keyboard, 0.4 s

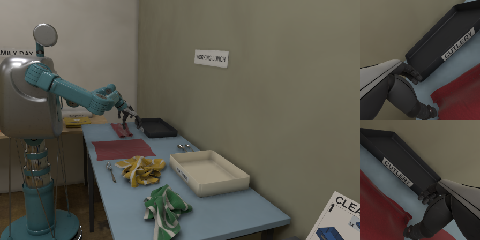R -284 489 1713, 0 100 0, 92 0 38, 69, tips 15 5 124, 21 89 125, 4 89 125. L -368 485 1966, 0 100 0, -92 0 -38, 69, tips 15 -5 124, 21 -89 126, 4 -89 126. Base. Camera 551, 1 24 97, 100 -5 0

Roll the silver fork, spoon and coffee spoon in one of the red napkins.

R> a11 r20 s19 L> a28 r17 w8
